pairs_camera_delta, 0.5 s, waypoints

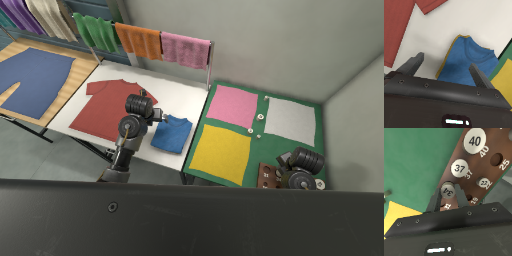R 392 190 706, 14 42 90, 39 81 -44, 33. L -179 -36 769, 1 20 98, 100 3 -2, 110. Base. Camera 1563, 0 -48 -88

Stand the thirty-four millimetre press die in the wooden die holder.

R: position x=-1 y=+4 z=+8 rotation rx=-0.1 ry=+0.2 rz=+0.4 grip=-5 | L: position x=+0 y=+0 z=+0 | base forward=+0 left=+0 turn_left=+0.0
